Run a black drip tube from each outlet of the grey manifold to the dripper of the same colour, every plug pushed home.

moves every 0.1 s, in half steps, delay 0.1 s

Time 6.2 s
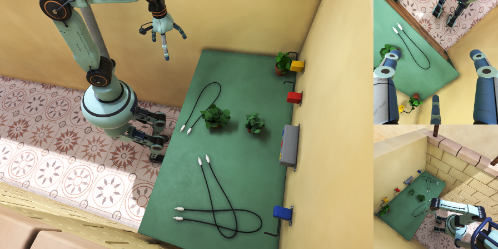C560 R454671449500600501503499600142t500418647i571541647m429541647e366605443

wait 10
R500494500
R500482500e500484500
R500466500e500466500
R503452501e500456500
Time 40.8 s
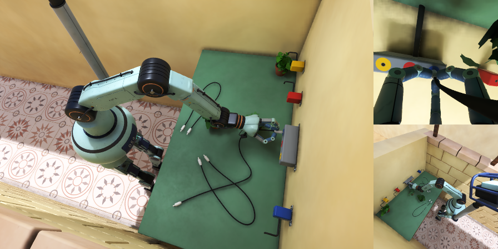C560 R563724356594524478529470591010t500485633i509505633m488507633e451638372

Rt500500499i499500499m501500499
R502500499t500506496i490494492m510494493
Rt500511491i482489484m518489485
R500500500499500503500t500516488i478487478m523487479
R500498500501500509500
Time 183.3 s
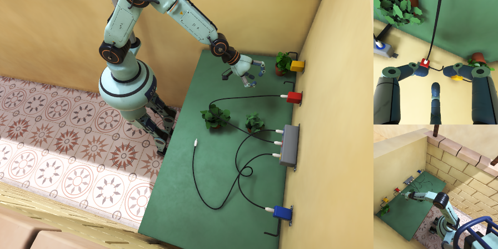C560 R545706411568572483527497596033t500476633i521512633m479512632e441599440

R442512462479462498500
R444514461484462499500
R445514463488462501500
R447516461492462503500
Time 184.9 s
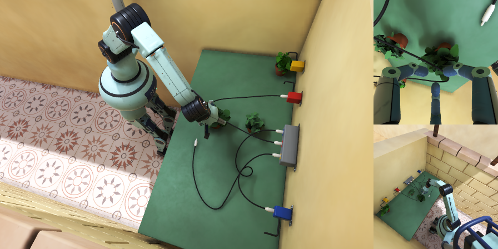C560 R496723377523590537417498556033t500476633i521512633m479512632e437613407

R434548446501504519500
R431552446505514511500
R433554449506516508500
R440552456505514507500
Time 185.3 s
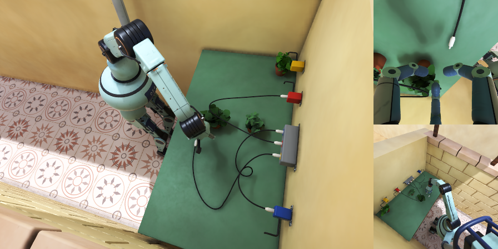C560 R481733365508593537418485555033t500476633i521512633m479512632e436621398

R453546464503512505500
R467536474502510503500
R477528484501506502500
R487516492
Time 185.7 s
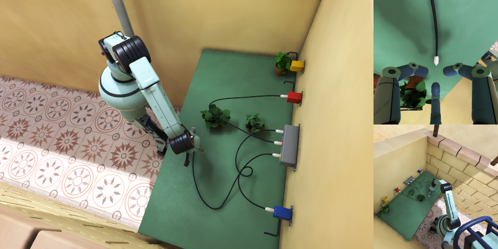C560 R471743357508591540424480561033t500476633i521512633m479512632e433628390

R496506498500502500500
hold
hold
hold
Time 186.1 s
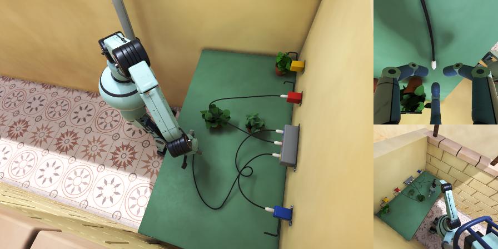C560 R469745356509591540425480563033t500476633i521512633m479512632e432629388

R506518513509500499500
R514536527519500496500
R516546533524500496500
R514542531521502495500
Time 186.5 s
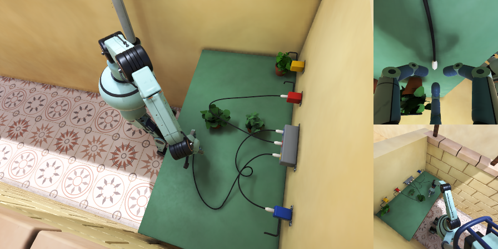C560 R471750360510587548424475561033t500476633i521512633m479512632e434634386

R510536525512502496500
R505530514
R500524507
R499520503
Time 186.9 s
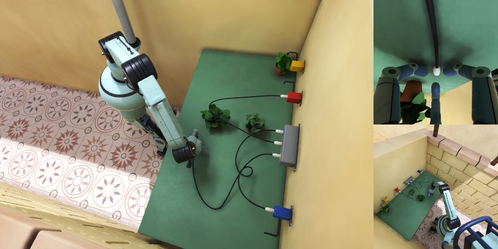C560 R473757364512583554424472559033t500476633i521512633m479512632e436641384

R500510500
hold
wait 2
Rt500498501
hold
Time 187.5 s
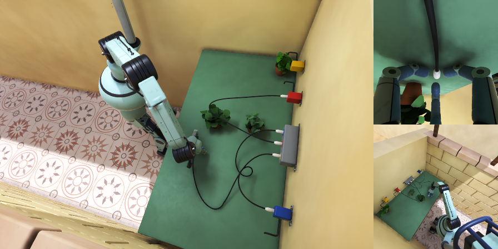C560 R473758364512584553424473560032t500477632i521512632m479512632e436642384

hold
Rt500504501i496497500m504498500
R499506498
R497508499t500505500i496497500m504498500
R496510501t500504500i496497500m504498500
R497512502t500504500i496498500m504498500
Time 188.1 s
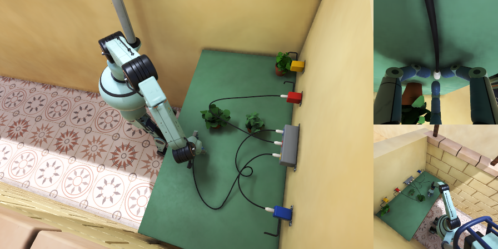C560 R473758364513584553424474560023t500481632i517510632m483510632e436642383

R497512502504500502500i496498500m504498500
R498512504t500504500i496497500m504497500
R498512504t500504500i500499500m499500500
Rt500504500i501500500
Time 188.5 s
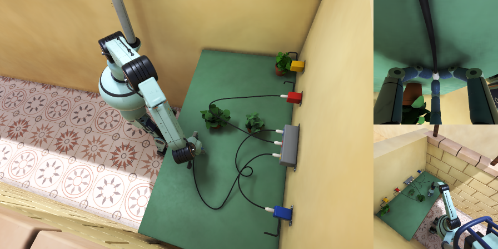C560 R473759364513583554424473559016t500485632i512508633m484508632e436643383

R498510504t500500499i498498499m503499499
R498504504t500501498i495496497m506497497
R498496504t500501499
R499488503i496497498
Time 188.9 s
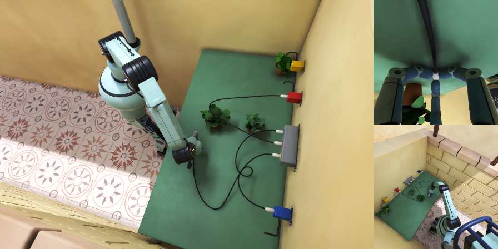C560 R473759364512583554424473559014t500485632i512508632m486508631e436643383

R499480503i498498498m501500500
R500474500m498501502
R500472500t500501499i499498499m497501503
R499480498i499497499
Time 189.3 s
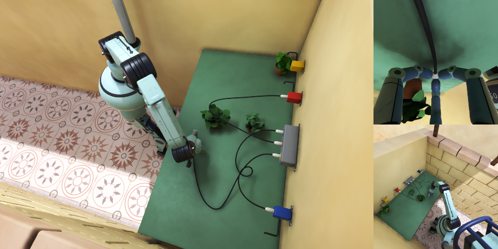C560 R473754364512583554424472559013t500485632i511508632m488507631e435640384

Rm499500501
hold
Rm501500498
hold
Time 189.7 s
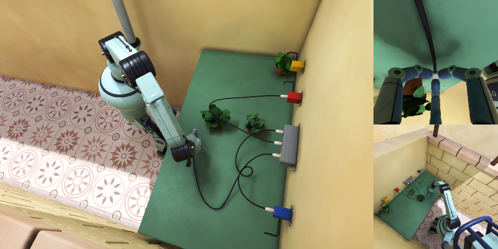C560 R472752364512583555424472559014t500484632i512507632m487507632e435639385

hold
hold
R501480504497500499500
R500454510
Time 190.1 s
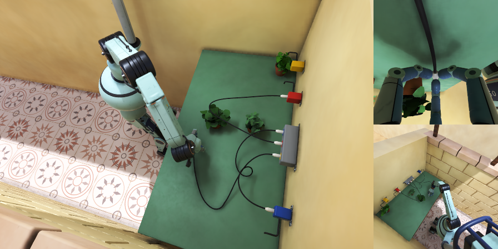C560 R472752364512583555424472559013t500484632i512507632m488507631e435639385

R501428516496498498500
R502412520494498495500
R504404524493500493500t500502499m501499500
R508404526493502493500
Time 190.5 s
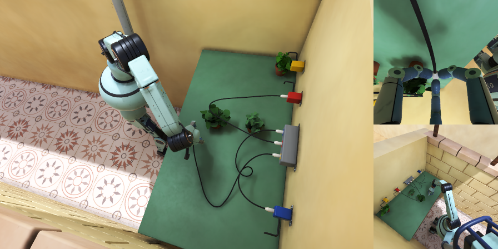C560 R473733368515585550423478560013t500484632i512507632m488507630e431621394

R513406530492510488500i497498498
R517406535491516484500t500503498
R521410537492520481500
R526414541494522480500m501499500
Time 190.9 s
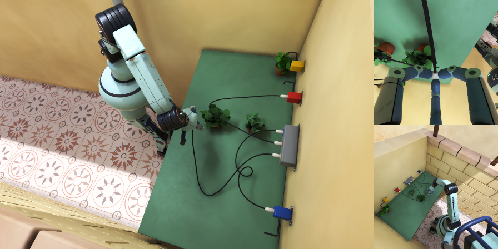C560 R477713375529586542428491569013t500485632i512507632m488507631e424604408

R532418543495524479500
R537422547494526477500i497497497m502499499
R542426551495528475500
R546430553496530476500
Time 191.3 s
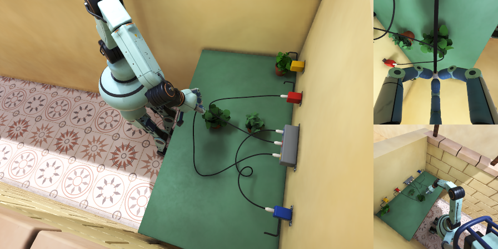C560 R486695385551581530443506582012t500485632i511507632m489506630e416591424

R554440553499532477500
R559448557500532476500i497496497
R565456559504532478500
R568462560507530478500t500502500i497499499m502499500
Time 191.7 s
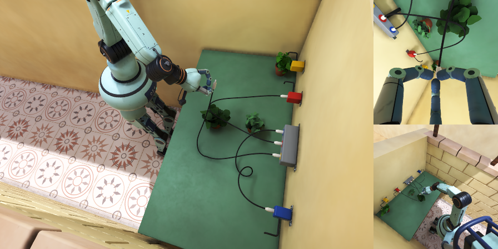C560 R497684395567572517463513592007t500487630i509504630m490506630e411586436

R573472559509530482500t500502502i499500503m501500503
R576480561511530485500t500502502i499500503m501499503
R578488560516530489500t500503502i498499502m502499502
R581496558518530490500t500504501i496498501m504498501
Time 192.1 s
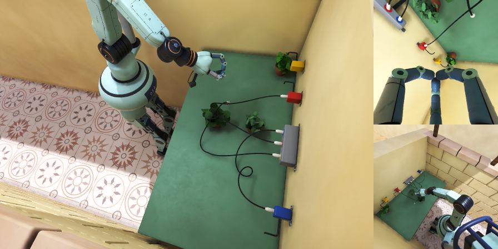C560 R513679408577563505486509599004t500489632i508504632m491505632e409584444

R565502545514524495500t500505500m504498500
Rt500505500m504497500
R507500503t500503498i496498497m504498497
Rt500503497i495497496m505497496
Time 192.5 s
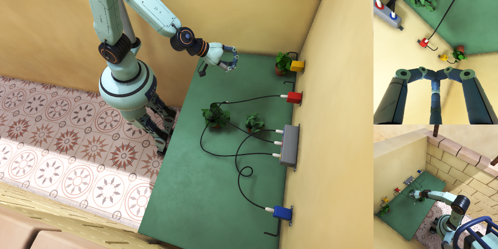C560 R524679415579561499500501600000t500492634i506504634m493504634e413585446

R500500500500500500500t500504497m505497496
hold
hold
hold
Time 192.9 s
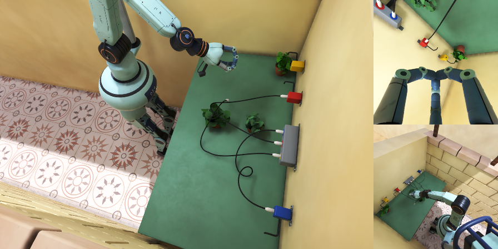C560 R524679415579561499500501600000t500492634i506504634m493504634e413585446

hold
hold
hold
R498516508492496506500t500503498i495497497m504498497
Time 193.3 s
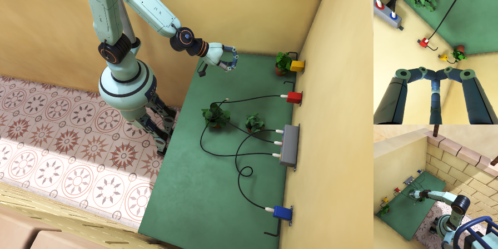C560 R524679415579561499500501600000t500492634i506504634m493504634e413585446

R497536517483492514500t500497499i501501498m499501498
R493558525473490524500t500488500i510506499m490506499
R488576528464486529500t500484500i515509499m486508499
R482582527464482532500t500487500
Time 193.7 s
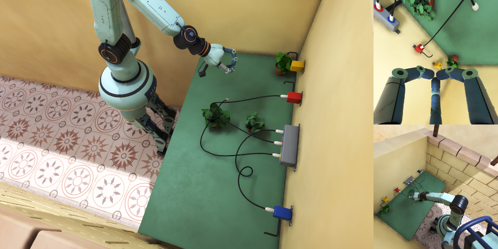C560 R522688419571570494493516598012t500485633i511507632m488507632e416585446

R478582525465482534500
R479582522463482535500
R480582521463480535500
R481582518466480536500i501500500
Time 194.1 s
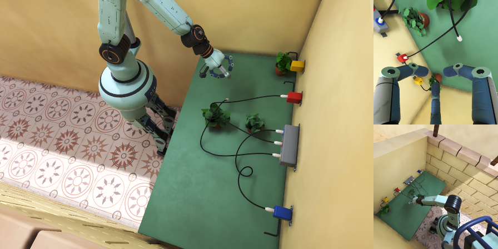C560 R517706424554582481473538588033t500475633i521512633m479512632e425589448

R481582515466480536500
R484580511465478534500
R488578508467478533500
R492568503470482530500
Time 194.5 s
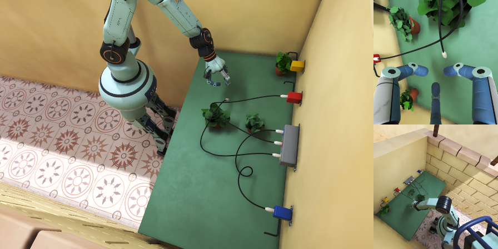C560 R513726426534587465446549568034t500475633i522512633m479512632e443599451

R496558498475486524500
R498544494481490518500
R503532493485494513500
R504516495
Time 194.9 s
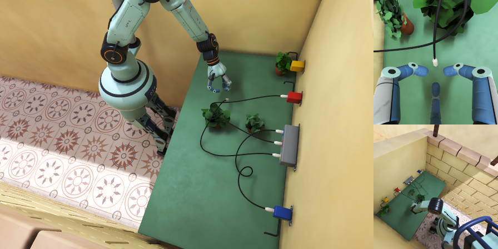C560 R512736425525586455434549556034t500475633i522512633m479512632e451606454

hold
R499500498500500500500
hold
hold
R505510497503498501500
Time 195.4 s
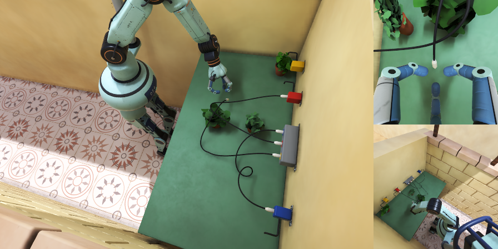C560 R512737425524585453433549555034t500475633i522512633m479512632e453608454

R510518493506496501500
R512526489508494502500
R511528488513490501500
R510530486513490501500
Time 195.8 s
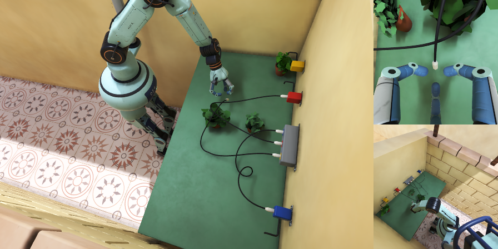C560 R514742423525588460429545555034t500475633i522512633m479512632e456611451

R510530483513490501500
R509526484512492499500
R506520488507496500500
R504516492
